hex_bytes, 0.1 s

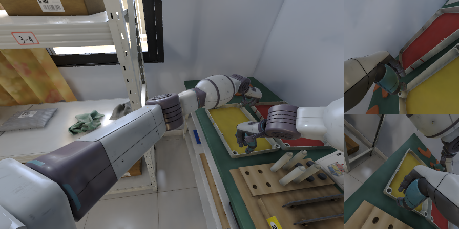R 333 516 354, 20 97 -14, -13 17 98, 20, tips 22 37 153, 30 77 155, 6 78 154. L 485 525 685, 15 93 34, -96 21 -17, 19, tips 22 -38 154, 34 -76 155, 9 -78 155. Base. Head 23 42. Camera 593, 0 67 74, 100 0 0

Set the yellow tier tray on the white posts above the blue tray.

7EE7F78327CF7ED7E7DC480080080080080080080080080081F81A86D7FD7FE7F7E818008008008008008007FE81F7FA800800800800800
